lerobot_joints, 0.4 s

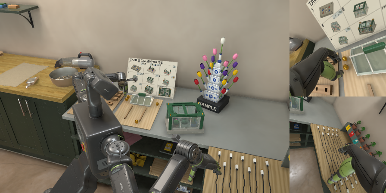R joints 90 105 -61 126 -87 79 -156, 332 -418 255, 0 0 -100, 100 0 0, 96, tips 15 -12 123, 21 106 124, 4 106 125, -13 107 122, -28 104 102. L joints 87 91 -96 99 51 -73 82, 405 604 83, 1 1 -100, -42 -91 -1, 32, tips 15 -23 124, 24 -70 125, 7 -71 125, -10 -40 66, -21 -39 59. Torso joints 365. Base. Camera -181 -924 1065, 38 76 -53, 89 -45 -1
{"right_j1.pos": 89.7, "right_j2.pos": 104.6, "right_j3.pos": -61.4, "right_j4.pos": 126.4, "right_j5.pos": -87.5, "right_j6.pos": 78.6, "right_j7.pos": -156.2, "right_grip.pos": 100, "right_thumb_x.pos": 15.0, "right_thumb_y.pos": -12.1, "right_thumb_z.pos": 123.1, "right_index_x.pos": 21.1, "right_index_y.pos": 105.7, "right_index_z.pos": 124.2, "right_middle_x.pos": 4.0, "right_middle_y.pos": 106.3, "right_middle_z.pos": 125.3, "right_ring_x.pos": -12.5, "right_ring_y.pos": 106.7, "right_ring_z.pos": 121.6, "right_little_x.pos": -28.1, "right_little_y.pos": 104.4, "right_little_z.pos": 102.2, "left_j1.pos": 87.1, "left_j2.pos": 90.7, "left_j3.pos": -95.6, "left_j4.pos": 98.8, "left_j5.pos": 51.2, "left_j6.pos": -72.9, "left_j7.pos": 82.0, "left_grip.pos": 33, "left_thumb_x.pos": 14.7, "left_thumb_y.pos": -23.3, "left_thumb_z.pos": 124.4, "left_index_x.pos": 24.2, "left_index_y.pos": -70.0, "left_index_z.pos": 125.3, "left_middle_x.pos": 6.6, "left_middle_y.pos": -70.5, "left_middle_z.pos": 124.9, "left_ring_x.pos": -9.9, "left_ring_y.pos": -40.0, "left_ring_z.pos": 65.6, "left_little_x.pos": -21.4, "left_little_y.pos": -38.6, "left_little_z.pos": 59.5, "t1.pos": 365.2, "forward.pos": 0.0, "left.pos": 0.0, "turn_left.pos": 0.0}

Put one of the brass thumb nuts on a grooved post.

{"right_j1.pos": 89.5, "right_j2.pos": 104.9, "right_j3.pos": -62.0, "right_j4.pos": 126.7, "right_j5.pos": -87.8, "right_j6.pos": 77.9, "right_j7.pos": -156.2, "right_grip.pos": 100, "right_thumb_x.pos": 14.9, "right_thumb_y.pos": -12.0, "right_thumb_z.pos": 123.1, "right_index_x.pos": 21.1, "right_index_y.pos": 105.6, "right_index_z.pos": 124.3, "right_middle_x.pos": 3.9, "right_middle_y.pos": 106.3, "right_middle_z.pos": 125.3, "right_ring_x.pos": -12.6, "right_ring_y.pos": 106.7, "right_ring_z.pos": 121.6, "right_little_x.pos": -28.2, "right_little_y.pos": 104.3, "right_little_z.pos": 102.2, "left_j1.pos": 86.2, "left_j2.pos": 84.7, "left_j3.pos": -95.2, "left_j4.pos": 94.6, "left_j5.pos": 51.4, "left_j6.pos": -84.4, "left_j7.pos": 97.8, "left_grip.pos": 33, "left_thumb_x.pos": 14.8, "left_thumb_y.pos": -23.4, "left_thumb_z.pos": 124.4, "left_index_x.pos": 24.2, "left_index_y.pos": -70.1, "left_index_z.pos": 125.3, "left_middle_x.pos": 6.6, "left_middle_y.pos": -70.6, "left_middle_z.pos": 124.9, "left_ring_x.pos": -10.0, "left_ring_y.pos": -40.0, "left_ring_z.pos": 65.7, "left_little_x.pos": -21.3, "left_little_y.pos": -39.3, "left_little_z.pos": 59.3, "t1.pos": 368.7, "forward.pos": 0.0, "left.pos": 0.0, "turn_left.pos": 0.0}
